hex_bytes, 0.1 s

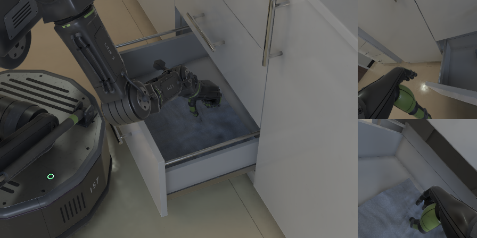R 49 1269 1222, 1 100 0, 76 -1 65, 22, tips 15 20 124, 15 71 125, 6 43 74, -10 40 66, -21 39 60. L -299 1026 1359, 0 100 0, -41 0 -91, 96, tips 15 12 123, 21 -106 124, 4 -106 125, -13 -107 122, -28 -104 102. Camera 1420, -1 73 68, 100 2 0

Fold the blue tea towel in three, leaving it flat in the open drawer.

8C68D87F97F97E28CED457FB7A78187F786E81E8007FF8118008008127FD80080E800800800800800800000800800800800800800800800800800800800800800800
